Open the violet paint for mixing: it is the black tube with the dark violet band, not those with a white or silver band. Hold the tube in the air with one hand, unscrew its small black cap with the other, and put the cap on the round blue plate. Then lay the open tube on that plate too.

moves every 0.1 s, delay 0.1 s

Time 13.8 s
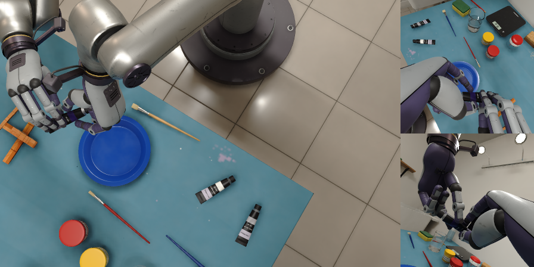C580 R429685287540550423509414449002t517539636i523559638m506557636r488555634 L438685290430571503446444563007t518472637i524429639m506468581r489472573

Lt499503500m500498513r500498510
Lt499500500m500497510r500498510
Ri499483492m500495498 Lm500497507
Lm500498504r500499505
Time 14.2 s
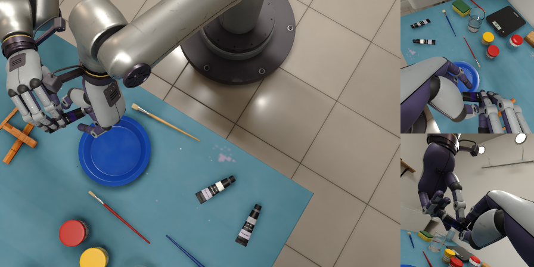C580 R429685287540550423509414449002t517539636i523559638m505557637r488555634 L438685290430571503446444563015t517475637i525423638m505465595r489470586

Lm500498504
hold
L505500502m500499503
L512499505500499501500
L515498506497498504500
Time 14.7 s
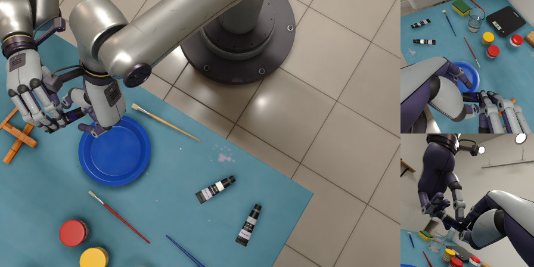C580 R429685287540550423509414449002t517539637i523559638m505557637r488555634 L439685291430571503446444563016t517475637i525423638m506463600r489470588

L513498506493496508500m500500499
L510499506490495511500
L508500506489494513500m500501499
L507501506489494513500
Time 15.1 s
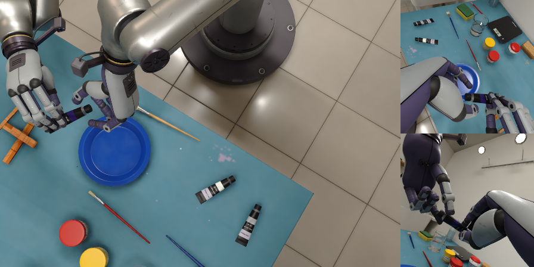C580 R429685287540550423509414449002t517539637i523559638m505557637r488555634 L444684293421561491449444566016t517475637i525423638m506463599r489470588

L507501505489494513500
L506501505489494513500
L506501505489494513500
L506502504489494513500
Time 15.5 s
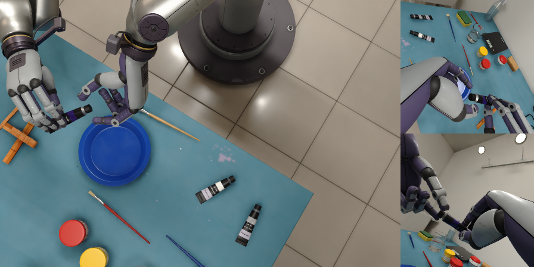C580 R429685287540550423509414449002t517539637i523559638m506557637r488555634 L447683295412541476455446571015t517475637i525423638m506464599r489470588

L506501503489493513500
L504500503489494513500
L503499503490495511500
L502499502493496508500
